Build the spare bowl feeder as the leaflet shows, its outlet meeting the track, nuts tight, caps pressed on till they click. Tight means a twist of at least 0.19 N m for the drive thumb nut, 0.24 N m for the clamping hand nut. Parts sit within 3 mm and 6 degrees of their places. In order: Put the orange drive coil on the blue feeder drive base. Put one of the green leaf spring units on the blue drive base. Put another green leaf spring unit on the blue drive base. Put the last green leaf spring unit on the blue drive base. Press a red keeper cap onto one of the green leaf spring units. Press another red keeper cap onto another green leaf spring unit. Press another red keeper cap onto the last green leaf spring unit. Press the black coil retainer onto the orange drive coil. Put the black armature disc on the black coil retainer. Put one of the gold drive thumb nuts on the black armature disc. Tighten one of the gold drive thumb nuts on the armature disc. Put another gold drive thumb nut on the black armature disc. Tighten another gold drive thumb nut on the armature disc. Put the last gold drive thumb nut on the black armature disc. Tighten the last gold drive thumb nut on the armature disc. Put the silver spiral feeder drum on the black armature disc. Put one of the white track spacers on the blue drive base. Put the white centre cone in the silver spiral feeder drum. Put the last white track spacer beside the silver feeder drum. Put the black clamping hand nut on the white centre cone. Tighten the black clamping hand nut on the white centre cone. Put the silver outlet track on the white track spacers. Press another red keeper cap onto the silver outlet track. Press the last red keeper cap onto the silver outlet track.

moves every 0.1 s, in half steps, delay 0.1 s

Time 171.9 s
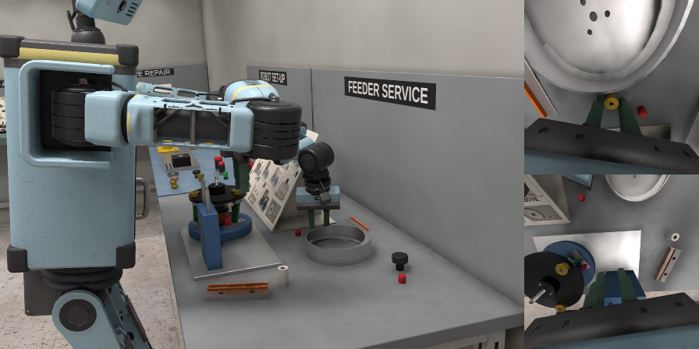C515 R484583534500600500543500410023e505536460 L532626560502599514400500510025e470542590

hold
hold
L500500500500500500516
hold
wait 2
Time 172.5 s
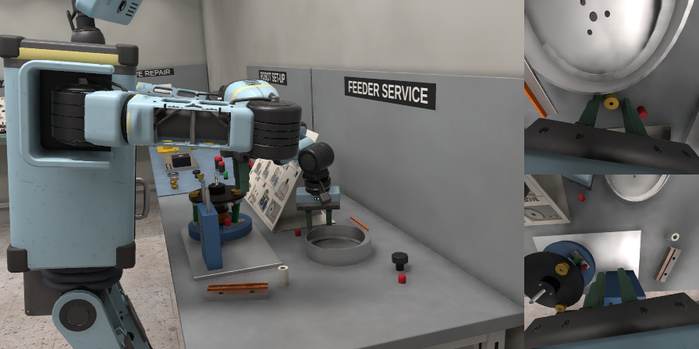C515 R484583534500600500543500410023e505536460 L532626560502599514400500510041e470542589

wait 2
L500498500
L500492500
L500482500496500500500
L502472499489500501500
